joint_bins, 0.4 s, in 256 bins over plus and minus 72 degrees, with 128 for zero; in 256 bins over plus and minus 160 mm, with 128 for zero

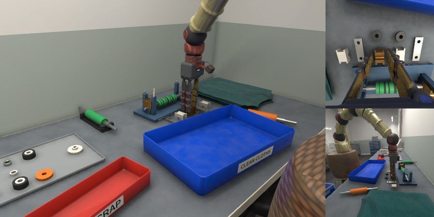R joints 18 46 27 62 0 45 -28, 711 -220 38, 0 0 -100, -17 99 0, 39. Torso joints 245. Base. Camera 28 470 434, 72 -58 -39, -62 -79 2

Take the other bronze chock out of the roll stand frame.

128 117 125 132 128 138 128 75 128 128 128 128
